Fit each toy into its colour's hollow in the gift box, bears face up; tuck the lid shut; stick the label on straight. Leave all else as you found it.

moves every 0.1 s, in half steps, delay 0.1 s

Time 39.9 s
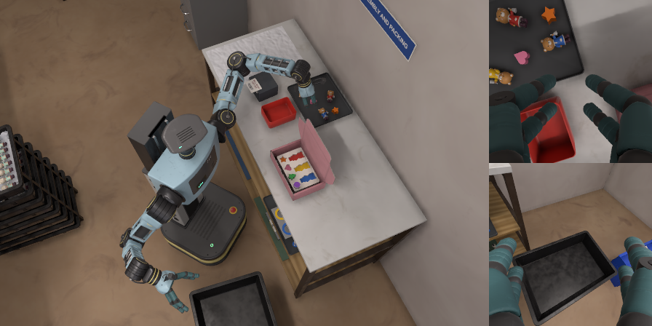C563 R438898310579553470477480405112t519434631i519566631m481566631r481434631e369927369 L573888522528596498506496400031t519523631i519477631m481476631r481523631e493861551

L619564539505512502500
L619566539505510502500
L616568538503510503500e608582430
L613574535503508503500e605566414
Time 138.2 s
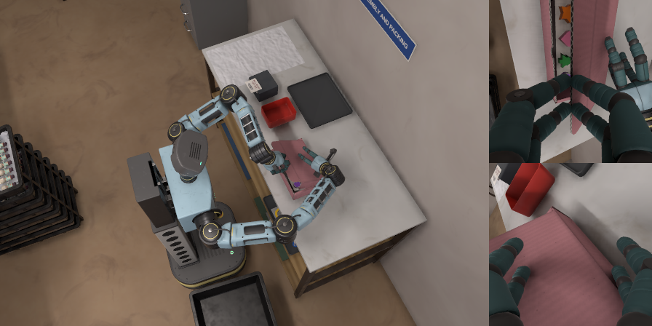C563 R568907457473564572580557480099t519442631i519558631m481558631r481443632e530871362 L531884436542589517582455534000t518506631i519494632m481494631r481507631e481846496

L508520505502500495500t500496498i500509496m500509496r500493497
L507526506504500492500t500497498i500510495m500510495
Rr500498500 L506532504505500490500r500495497
Rm500495501 L503534503505498485500i500508496m500509496
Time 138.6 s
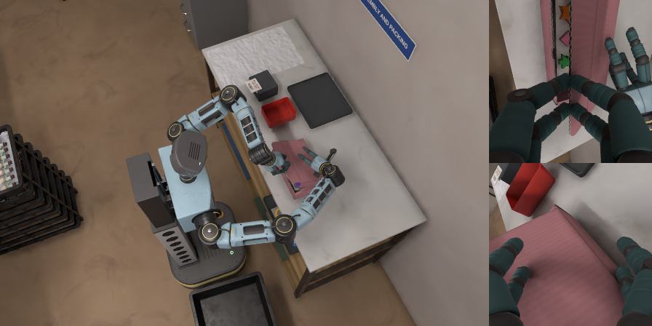C563 R568907457473564572580556480099t519442631i519558631m481563630r481443631e530871363 L532887436545587519581451533000t519506630i519495630m481495631r481506630e481847497

Rm500493502r500498500 L503538503506498483500m500508497r500495498
Rm500491502 L503542503508498480500
Rm500489503 L506542504509500479500r500495498
Rm500487504 L505544502511500477500
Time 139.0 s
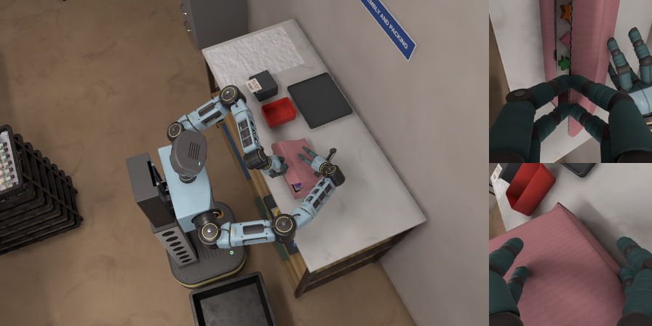C563 R568907457473564572581555481099t519442631i519558631m481566628r481441631e530871363 L531892436554581522575442531000t519505630i519494630m481493631r481505630e481848497

Rm500485504 L506542504510498475500
Rm500483505r500501500 L508540504511498472500
Rm500482505r500501500 L508536504512498470500
Rm500481505 L506534504515500467500
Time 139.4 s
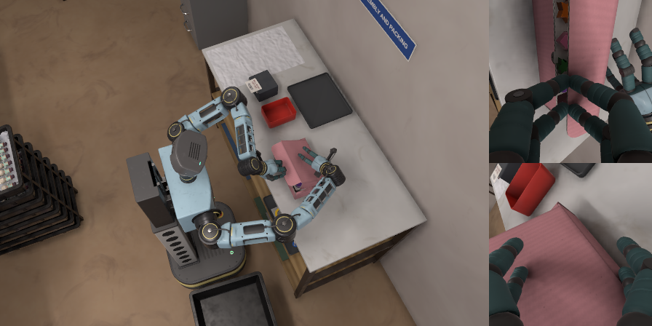C563 R569907457473564572581555481099t519442631i519558631m481564629r481440630e530871363 L531898436565571527566430527000t519505629i519493631m481491632r481505629e482849495

R492502501m500481504 L506530504517500464500
Rm500481504r500504501 L503528503516500462500e511496466
Rm500481503 L503526503517498460500
R492500501500500500500m500483503r500505501 L501524502517498460500e513494448
